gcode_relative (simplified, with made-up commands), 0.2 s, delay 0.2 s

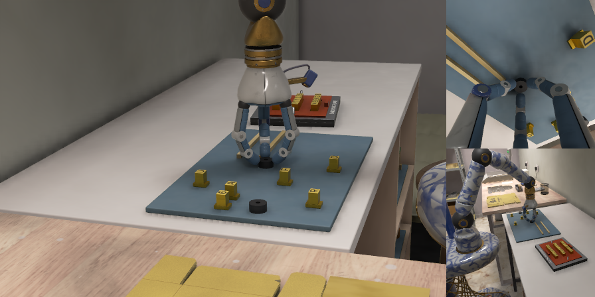R 471 126 31, -1 1 -100, -31 95 1, 23, tips 0 -18 147, 18 10 147, -18 10 147. Base. Camera 165 1185 395, 32 -90 -31, -94 -33 -3

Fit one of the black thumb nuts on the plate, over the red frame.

G91 G1 X0.0 Y0.0 Z0.0 A0.0 B0.0 C0.0 S4.3
M100 (thumb) 0.0 2.0 -0.6
M100 (index) -2.8 -1.2 -1.0
M100 (middle) 2.4 -1.1 -1.7
